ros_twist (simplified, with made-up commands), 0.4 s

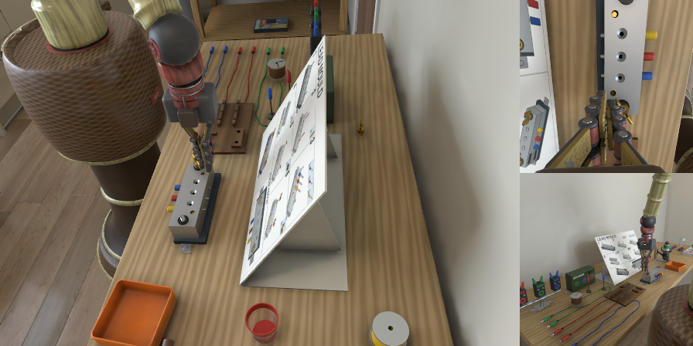R 484 -334 82, -1 1 -100, -99 -16 1, 0. Camera 788 -915 672, -22 67 -71, 97 21 -10

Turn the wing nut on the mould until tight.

twist: {linear: {x: -0.097, y: -0.035, z: 0.001}, angular: {x: 0.00, y: 0.00, z: 0.00}}
gripper: {position: 0.000}
